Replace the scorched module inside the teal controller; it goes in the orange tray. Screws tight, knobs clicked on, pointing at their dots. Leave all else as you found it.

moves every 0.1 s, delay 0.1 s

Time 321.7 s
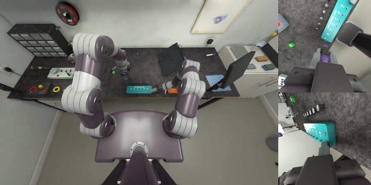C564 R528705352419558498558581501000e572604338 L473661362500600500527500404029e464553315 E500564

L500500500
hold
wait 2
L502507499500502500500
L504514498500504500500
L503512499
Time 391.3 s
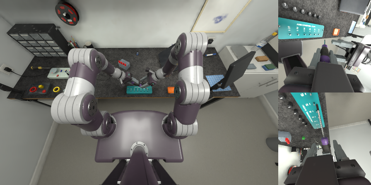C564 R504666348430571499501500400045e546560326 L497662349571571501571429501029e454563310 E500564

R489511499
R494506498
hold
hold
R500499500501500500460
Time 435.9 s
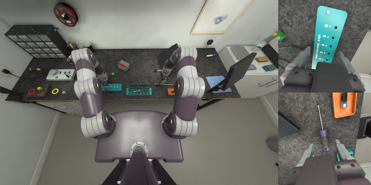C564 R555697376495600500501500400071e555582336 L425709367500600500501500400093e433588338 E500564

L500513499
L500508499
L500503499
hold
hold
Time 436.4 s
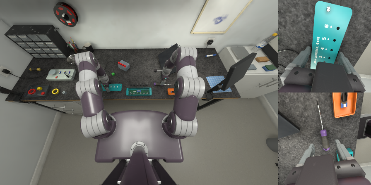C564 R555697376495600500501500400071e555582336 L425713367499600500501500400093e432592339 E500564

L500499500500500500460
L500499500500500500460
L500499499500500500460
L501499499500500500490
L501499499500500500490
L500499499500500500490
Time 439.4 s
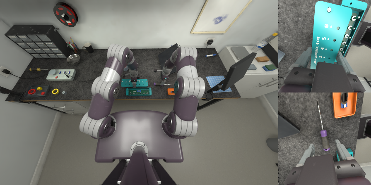C564 R555697376495600500501500400071e555582336 L491694369499600500502500400083e478577333 E500564

hold
hold
R500499499
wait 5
L499499499
hold
hold
L508502485
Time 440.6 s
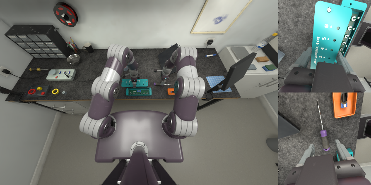C564 R555697376495600500501500400071e555582336 L491694369499600500502500400083e478577333 E500564

L518505471
L521506467
L519507469500500499500
L513509478
L507512487
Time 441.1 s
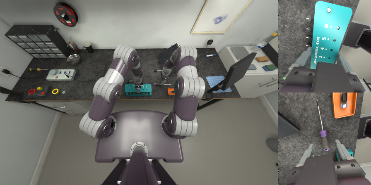C564 R555697376495600500501500400071e555582336 L500698354500600501502501400083e487577329 E500564

L502511494
L500508497
L499506499
L499505499
L499505499
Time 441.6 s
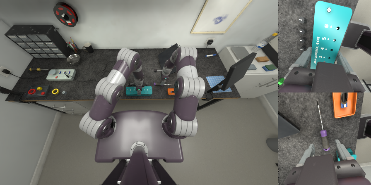C564 R555697376495600500501500400071e555582336 L501703353500600500502500400083e489581330 E500564

L500504499
L500503499
hold
hold
hold
hold
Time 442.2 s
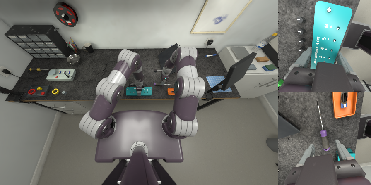C564 R555697376495600500501500400071e555582336 L501705353500600500502500400083e489582330 E500564

L499500500
L499502500
hold
L498500500
L498499499
L499499498
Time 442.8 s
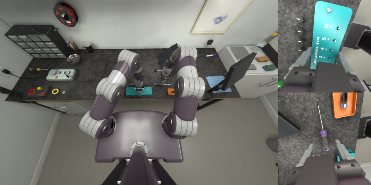C564 R555697376495600500501500400071e555582336 L501706353500600500502500400083e489583331 E500564

L501499498
L502500499
hold
L500499501
hold
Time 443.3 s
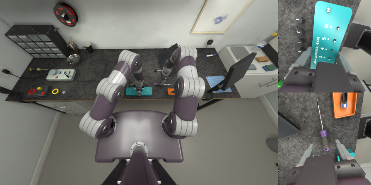C564 R555697376495600500501500400071e555582336 L502706353500600500502500400083e489583331 E500564

L499499500
L498500500
L497500499
L498499498
L500499498
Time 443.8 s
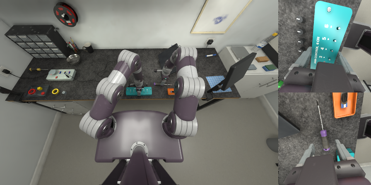C564 R555697376495600500501500400071e555582336 L501706353500600500502500400083e489584331 E500564

L501501499
L500503499
L499504499
L499505499
hold
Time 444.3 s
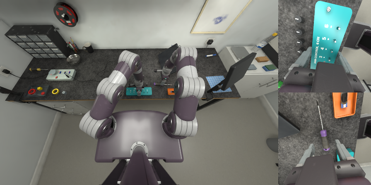C564 R555697376495600500501500400071e555582336 L501708353500600500502500400083e489585331 E500564

hold
hold
R507516500500500500486 L499502499
R514532499500501500484 L499501499500500500511
R511534499
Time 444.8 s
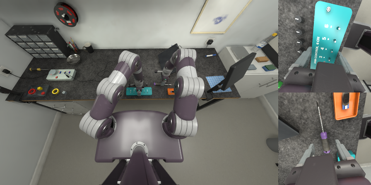C564 R558704376495600499501499400055e557588338 L501707353500600500502500400092e489585331 E500564

R505529499 L500498499
R501518498501500500500 L499484499
R499508498501500500460 L498470498
R499502498501500500460 L497459498500496498500
R499500498501500500473 L495454498500490495495
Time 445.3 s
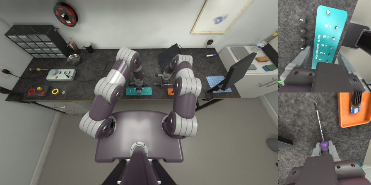C564 R560713376494600500501500400027e558596339 L501696353501600501504501400094e487575328 E500564

L490458497498480491500
L485464496497472488495
L483467497495469486500
L483468496493469485496
L484468496492469485500
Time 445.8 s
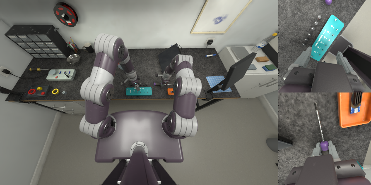C564 R560713376494600501501501400027e559596339 L494676351523597500551488415082e471557322 E500564

L484467496490469485496
L483467496488470485500
L483467496487471485496
L484468496485472485500
R500500499 L484467496484472485497
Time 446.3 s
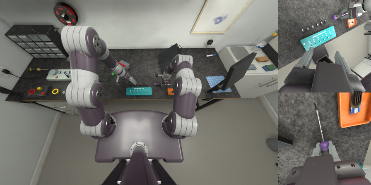C564 R560713376494600501500501400027e559596339 L485658350549587501580455460074e455548314 E500564

L484466496482473485500
L485469496482476486500
L491481498488485491500
L497494499
L500499499
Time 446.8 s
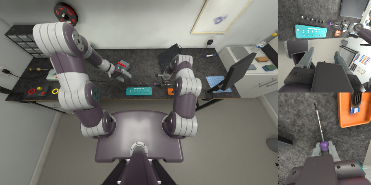C564 R560713376494600500500500400027e559596340 L479646349564576501576436501071e447544310 E500564

hold
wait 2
R500488499
R500474499
R500461499
R499454498
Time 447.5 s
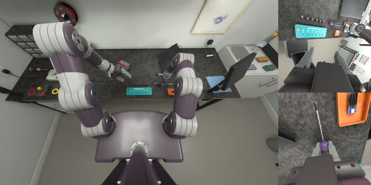C564 R560706375494600501500501400027e559587337 L479646349565576501576435501071e447544310 E500564

R498450498
R495452497499500502500
R484457493499500506500
R471465488499500510500
R460476483499499513500
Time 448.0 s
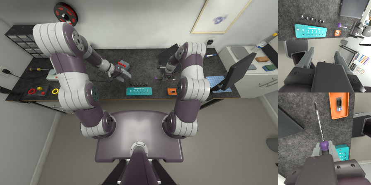C564 R555682373489599501500501400027e556568329 L479646349565576501576435501071e447544310 E500564

R454486480500499516500
R452490479500500517500
R452491479500500518500
R452492479500499518500
R451492479500499518500
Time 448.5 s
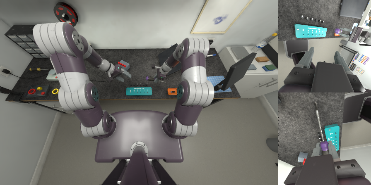C564 R530675362461592500501500400027e551563324 L479646349565576501576435501071e447544310 E500564

R452491479500500518500
R453491479500500517500
R452491479500500517500
R456491480501500517500 L502501499
R473493487501500511500 L511510499500500498500
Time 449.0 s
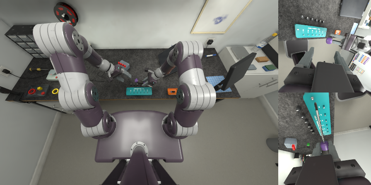C564 R504671351435576499501500400027e544565321 L480646349565576501576435501071e447544310 E500564

L521519499500500497500
L526523500500500497500
L527524500501500496500
L526524499501500496500
L523521499501499497500
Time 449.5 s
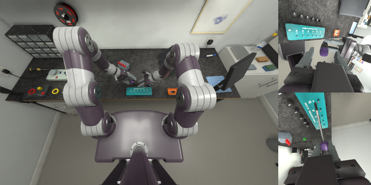C564 R500670349430572500501500400027e544565320 L491657349569572500572431500071e452554320 E500564

L514512498500499498500
L505503499
L501500499
hold
hold
